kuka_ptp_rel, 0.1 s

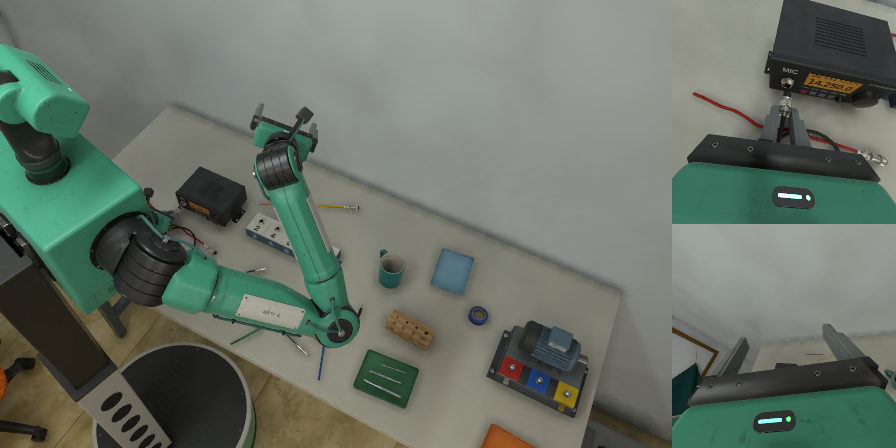R joints 44 38 -4 140 -113 84 41, 496 -181 1517, 71 64 -31, 54 -77 -34, 110. L joints -12 41 -48 103 -38 -55 -84, 382 291 850, 72 19 -67, 26 -97 1, 16. Torso joints 915. Base. Camera -119 -868 2388, 45 39 -81, 68 -74 2

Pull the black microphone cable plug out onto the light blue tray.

R: PTP_REL {A1 0.00, A2 -0.03, A3 -0.06, A4 -0.03, A5 -0.06, A6 -0.01, A7 -0.02}
L: PTP_REL {A1 -0.35, A2 0.84, A3 0.16, A4 2.10, A5 0.80, A6 -1.12, A7 -0.81}
L: GRIP(0.0)
